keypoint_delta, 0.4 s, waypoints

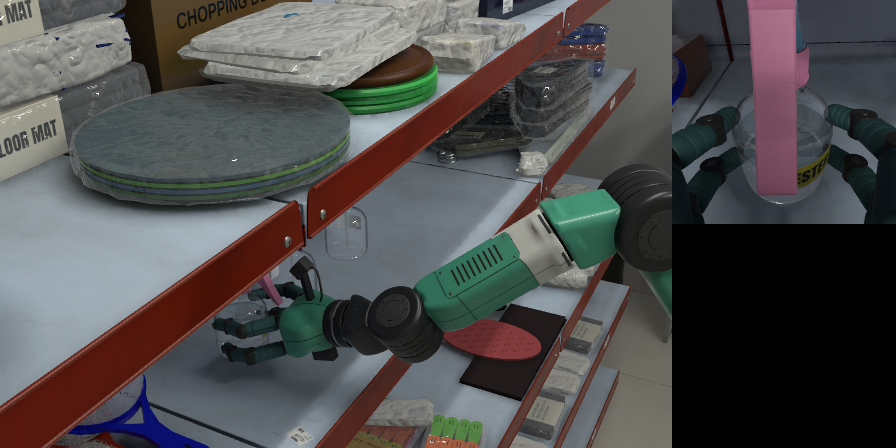R -146 604 931, -84 26 48, 49 0 87, 63, tips 18 -41 147, 18 38 146, -18 39 147, -18 -41 147. Camera 666, -2 44 90, 100 3 0

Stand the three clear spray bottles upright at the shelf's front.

R530500497508500514494500488t500509499i500486498m500485498r500515498
